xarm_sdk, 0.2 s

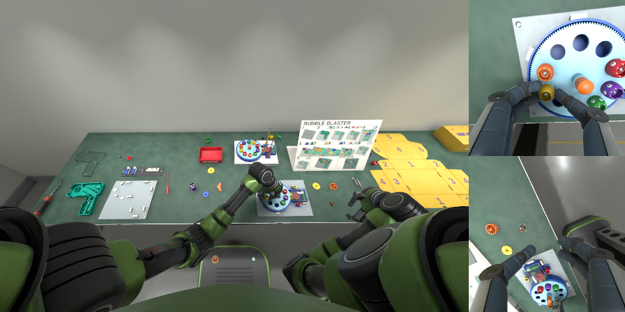R 297 -483 914, 0 0 -100, -94 34 0, 34, tips 0 -26 146, 12 25 147, -12 25 147. L 395 -165 801, 0 4 -100, -16 -99 -4, 19, tips 0 19 146, 12 -17 147, -12 -17 148. Base. Head 0 54. Camera 105 -2 1565, 58 0 -81, 0 -100 0
right.set_servo_cartesian([296.6, -482.7, 914.2, -179.8, -0.1, -109.7])
right.set_gripper_position(230)
right.move_thumb(0.0, -26.0, 145.7)
right.move_index(11.5, 25.2, 146.5)
right.move_middle(-11.5, 25.2, 146.6)
left.set_servo_cartesian([395.5, -164.9, 801.5, -177.7, 0.1, -9.4])
left.set_gripper_position(127)
left.move_thumb(0.0, 19.3, 145.7)
left.move_index(11.5, -16.6, 146.6)
left.move_middle(-11.5, -16.7, 147.7)
base.move(0.0, 0.0, 0.0)
head.move(0.0, 54.4)

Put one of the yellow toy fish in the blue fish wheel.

right.set_servo_cartesian([296.6, -482.6, 914.3, -179.8, -0.2, -109.7])
right.set_gripper_position(255)
right.move_thumb(0.0, -27.9, 145.6)
right.move_index(11.5, 27.3, 146.5)
right.move_middle(-11.5, 27.3, 146.5)
left.set_servo_cartesian([395.5, -164.9, 801.3, -177.7, 0.2, -9.4])
left.set_gripper_position(161)
left.move_thumb(0.0, 22.3, 145.7)
left.move_index(11.5, -19.6, 146.6)
left.move_middle(-11.5, -19.7, 147.7)
base.move(0.1, 0.1, 0.0)
